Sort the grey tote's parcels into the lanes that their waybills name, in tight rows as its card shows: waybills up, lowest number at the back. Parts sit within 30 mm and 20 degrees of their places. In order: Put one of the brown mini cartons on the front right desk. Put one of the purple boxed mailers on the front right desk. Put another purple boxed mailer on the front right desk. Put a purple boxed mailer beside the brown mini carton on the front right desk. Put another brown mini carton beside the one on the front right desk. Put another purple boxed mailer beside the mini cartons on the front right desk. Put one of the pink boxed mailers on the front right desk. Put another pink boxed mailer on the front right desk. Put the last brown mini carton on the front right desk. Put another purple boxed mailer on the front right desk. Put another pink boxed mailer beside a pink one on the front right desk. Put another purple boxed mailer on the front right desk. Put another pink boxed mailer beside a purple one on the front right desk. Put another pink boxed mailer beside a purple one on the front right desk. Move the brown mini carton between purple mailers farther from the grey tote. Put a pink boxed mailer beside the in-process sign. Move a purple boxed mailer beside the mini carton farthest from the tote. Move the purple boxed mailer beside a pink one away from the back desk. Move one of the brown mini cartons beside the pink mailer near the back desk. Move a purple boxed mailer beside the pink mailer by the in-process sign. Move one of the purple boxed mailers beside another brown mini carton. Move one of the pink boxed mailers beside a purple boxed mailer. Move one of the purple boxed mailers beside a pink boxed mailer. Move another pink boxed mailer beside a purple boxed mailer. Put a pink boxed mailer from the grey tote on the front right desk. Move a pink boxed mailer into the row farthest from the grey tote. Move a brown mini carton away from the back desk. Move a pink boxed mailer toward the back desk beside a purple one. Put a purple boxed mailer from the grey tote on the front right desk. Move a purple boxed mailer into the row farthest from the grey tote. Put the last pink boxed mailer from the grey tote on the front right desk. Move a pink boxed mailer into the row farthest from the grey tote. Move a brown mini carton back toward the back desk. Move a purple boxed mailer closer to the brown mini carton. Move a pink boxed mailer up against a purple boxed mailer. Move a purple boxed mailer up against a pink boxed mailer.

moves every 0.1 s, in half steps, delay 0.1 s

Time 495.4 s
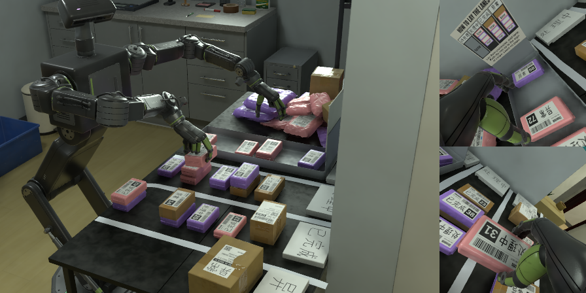C526 R478722674506600497590493457065t515507624i524586625m506587625r490542556l478542551e418654619 L546722761506600497410507543088t515505625i524402626m507402625r490460566l479461559e462664820

L496496499
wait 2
R498498499 L497496497
B494502502
B482505506
B467509511
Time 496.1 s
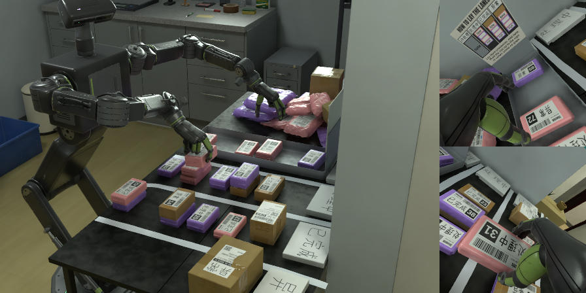C526 R477722676506600498590494458065t515507624i524586625m506587625r490542556l478542551e417654622 L545722764506600497410506543088t515505625i524402626m507402625r490460566l479461559e459664823

B455512516
B450514518
L493496502 B453514517
B462511513
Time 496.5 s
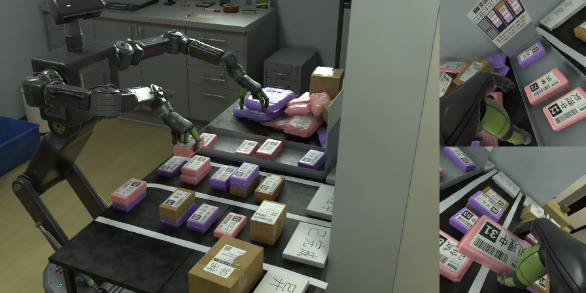C526 R461721701507600497593492463065t515507624i524586625m506587625r490542556l478542551e407654639 L524721792507600497408508537088t515505625i524402626m507402625r490460566l479461559e439664843

B475507508
hold
hold
hold
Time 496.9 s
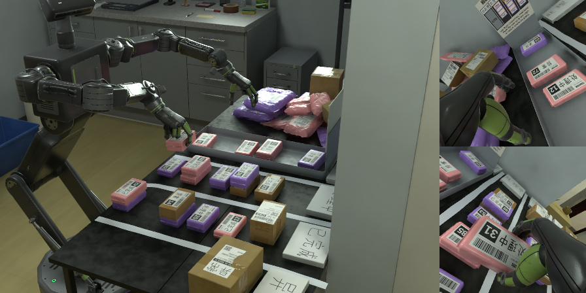C526 R459722703507600497593493463065t515507624i524586625m506587625r490542556l478542551e403654644 L521721795507600497407507537088t515505625i524402626m507402625r490460566l479461559e433664848

hold
hold
hold
hold
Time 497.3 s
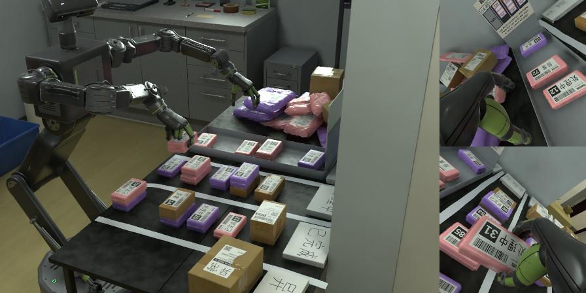C526 R459722703506600497593493464065t515507624i524586625m506587625r490542556l478542551e404654644 L521722795507600497407507537088t515505625i524402626m507402625r490460566l479461559e433664848

R499498497
hold
hold
R485516518501502503500
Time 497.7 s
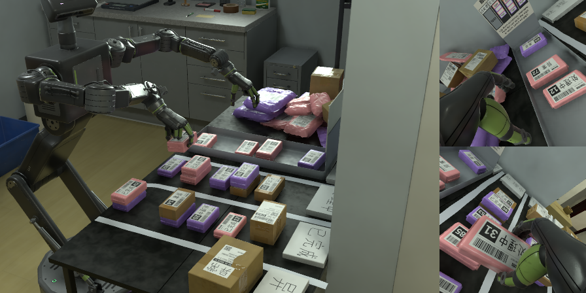C526 R459722703506600498593493463065t515507624i524586625m506587625r490542556l478542551e404654644 L521722795506600497407507537088t515505625i524402626m507402625r490460566l479461559e433664848

R474536540502504505500
R464552555502504505500
R460560560502506507500
R457568563504506508500
